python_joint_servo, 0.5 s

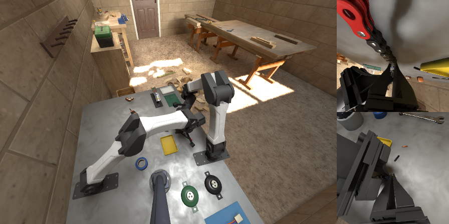R joints 5 25 110 69 55 52, 292 -155 46, -39 54 -75, 82 57 -1, 3. L joints 76 54 55 68 134 88, 265 -162 14, 68 12 -72, -22 98 -4, 11. Camera -86 -18 640, 62 -15 -77, -23 -97 0
right.servo_j([0.083, 0.443, 1.917, 1.212, 0.967, 0.911])
right.gripper.move(0.003)
left.servo_j([1.324, 0.936, 0.957, 1.179, 2.335, 1.530])
left.gripper.move(0.011)

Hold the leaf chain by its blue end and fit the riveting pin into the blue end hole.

right.servo_j([0.079, 0.444, 1.921, 1.205, 0.969, 0.899])
right.gripper.move(0.000)
left.gripper.move(0.010)
